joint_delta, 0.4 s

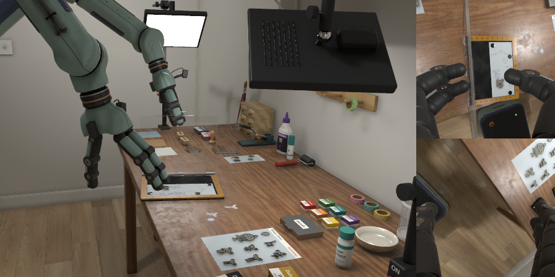R joints -59 31 -64 131 16 22 16, 510 -217 184, 28 -1 -96, 73 -66 21, 152, tips 0 -92 177, 15 91 178, -15 91 178. L joints -13 41 -23 85 8 46 51, 743 201 201, 31 -28 -91, -19 -96 23, 56, tips 0 40 165, 15 -38 166, -15 -38 166. Torso joints 498. Camera 404 -1084 529, 31 91 -28, 95 -32 3

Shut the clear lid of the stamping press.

R447452361540456503510500t500499500i500499500m500500500 L311570392553350393752501t500500500i500500500m500500500
